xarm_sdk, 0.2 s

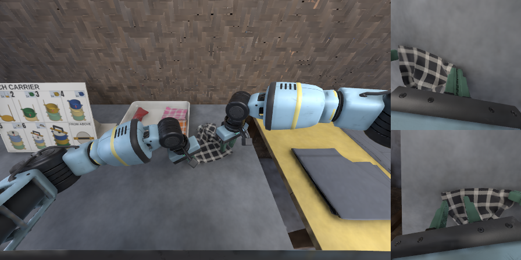R 530 -133 863, 1 0 -100, -50 87 0, 35. L 484 9 827, 11 -32 -94, -32 89 -34, 2. Base. Head 0 46. Camera 197 0 1306, 70 0 -72, 0 -100 0
right.set_servo_cartesian([530.4, -133.1, 863.4, -180.0, 0.6, -150.0])
right.set_gripper_position(269)
left.set_servo_cartesian([484.0, 9.4, 827.4, -160.4, 0.0, -160.2])
left.set_gripper_position(14)
base.move(0.0, 0.0, 0.0)
head.move(0.1, 45.8)

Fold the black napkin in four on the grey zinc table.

right.set_servo_cartesian([527.5, -132.1, 859.4, -180.2, 0.2, -151.0])
left.set_servo_cartesian([485.0, 9.5, 827.3, -159.9, -0.2, -159.7])
left.set_gripper_position(0)
base.move(-0.2, -0.1, 0.0)
